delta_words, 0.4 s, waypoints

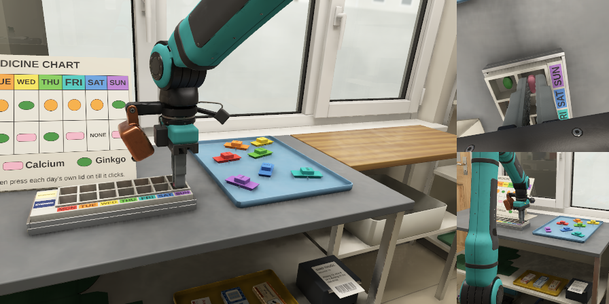R -86 279 604, 0 100 0, 38 0 -92, 9. Camera 331, 2 34 94, 100 -5 0

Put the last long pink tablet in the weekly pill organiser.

R right 3 up 2 open 15
